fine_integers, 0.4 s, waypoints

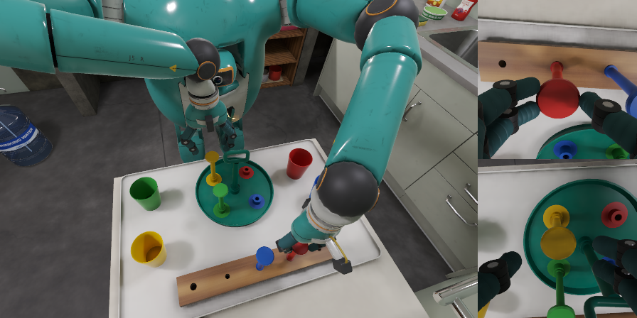R 302 -54 170, 0 2 -100, 0 100 2, 60, tips 0 -39 146, 12 37 146, -12 38 147. L 582 77 133, 1 0 -100, 0 -100 0, 32, tips 0 27 146, 12 -22 147, -12 -22 147. Base. Camera 683 -112 628, -57 20 -80, 28 96 4
30230,-5431,16987,78,31397,374,5976,0,-3918,14550,1151,3725,14617,-1152,3812,14685,58208,7712,13279,31410,61,85,3242,0,2716,14563,1152,-2237,14701,-1152,-2236,14713,0,0,0

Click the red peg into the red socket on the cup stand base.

30308,-5511,17160,77,31408,374,5955,0,-3924,14563,1152,3766,14620,-1151,3801,14694,58224,7709,13643,31409,63,70,1406,0,469,13799,1151,-809,14138,-1152,-734,14149,-15,-2,1
